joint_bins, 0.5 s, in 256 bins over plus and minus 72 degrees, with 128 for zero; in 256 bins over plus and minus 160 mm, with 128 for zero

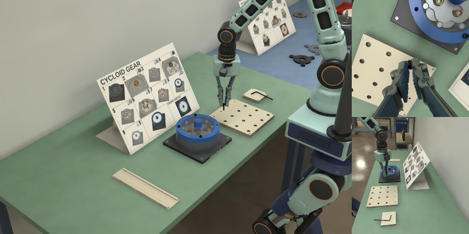R joints -16 17 6 126 -4 38 -108, 381 139 115, 0 -1 -100, 73 69 0, 8. Torso joints 376. Base. Camera -506 1442 1064, 55 -63 -55, -76 -65 0

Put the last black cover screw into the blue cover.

124 132 146 125 118 129 71 0 127 128 128 128
